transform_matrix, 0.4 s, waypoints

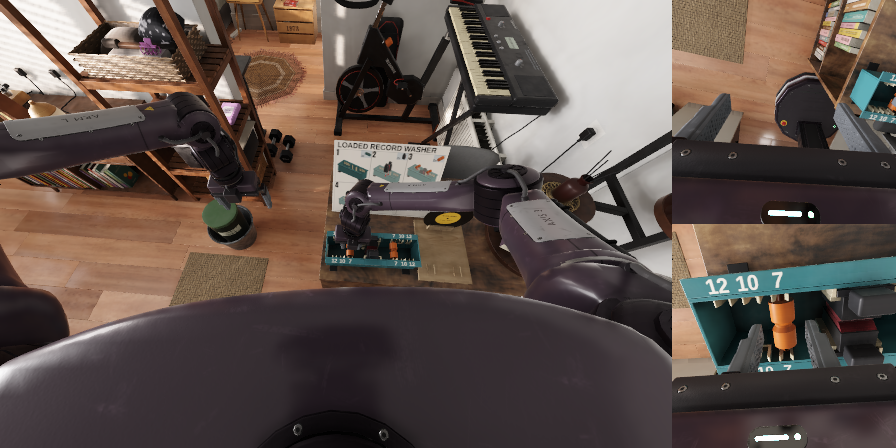R 410 -69 857, 1 0 -100, -10 -99 0, 44. L 476 236 1052, 0 0 -100, 0 -100 0, 110. Base. Camera 120 -1 1607, 45 -2 -89, -5 -100 0
right matrix: 0.995 -0.102 0.006 0.410 -0.102 -0.995 0.000 -0.069 0.006 -0.001 -1.000 0.857; gripper: 0.044
left matrix: 1.000 0.000 -0.002 0.476 0.000 -1.000 -0.002 0.236 -0.002 0.002 -1.000 1.052; gripper: 0.110
base: 0.000 0.000 0.000

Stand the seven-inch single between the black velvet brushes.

right matrix: 0.951 -0.308 0.000 0.418 -0.308 -0.951 -0.001 -0.110 0.001 0.001 -1.000 0.947; gripper: 0.030
left matrix: 1.000 0.000 -0.001 0.476 0.000 -1.000 -0.001 0.236 -0.001 0.001 -1.000 1.052
